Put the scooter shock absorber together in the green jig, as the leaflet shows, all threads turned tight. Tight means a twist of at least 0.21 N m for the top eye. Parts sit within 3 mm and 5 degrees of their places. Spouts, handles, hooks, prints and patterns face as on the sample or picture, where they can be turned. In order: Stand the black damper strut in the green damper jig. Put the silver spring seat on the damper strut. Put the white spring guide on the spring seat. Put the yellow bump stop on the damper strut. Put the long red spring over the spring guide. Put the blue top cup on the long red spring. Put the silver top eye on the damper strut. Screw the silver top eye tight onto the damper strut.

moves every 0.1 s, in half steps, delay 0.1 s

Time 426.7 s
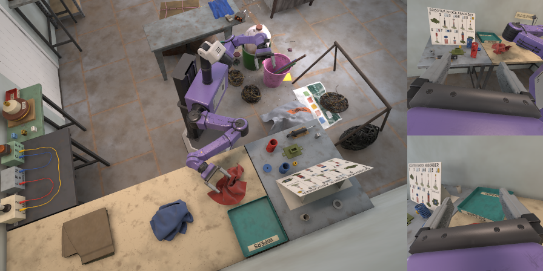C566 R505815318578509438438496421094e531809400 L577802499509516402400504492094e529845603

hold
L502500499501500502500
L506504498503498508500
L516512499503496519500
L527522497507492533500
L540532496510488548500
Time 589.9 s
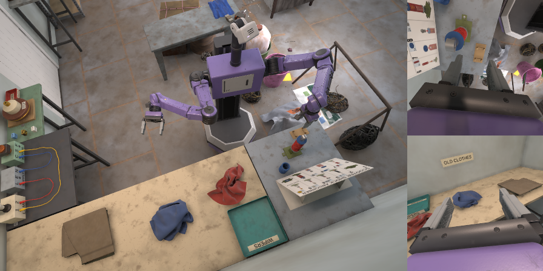C566 R404794387493509401400496507094e486788411 L616798399500600500469500595050e644760476

hold
hold
hold
hold
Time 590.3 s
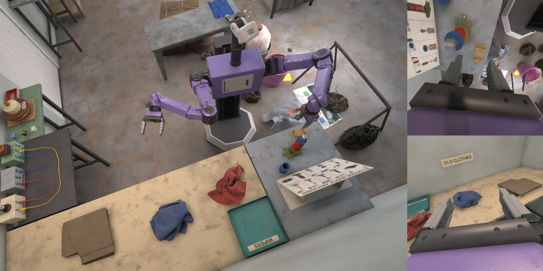C566 R404794387493509401400496507094e486788411 L616798399500600500469500595050e644760476

hold
hold
hold
hold
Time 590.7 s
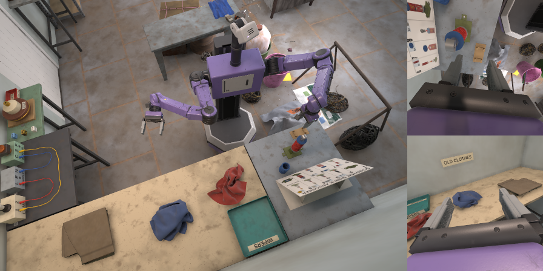C566 R404794387493509401400496507094e486788411 L616798399500600500469500595050e644760476

done
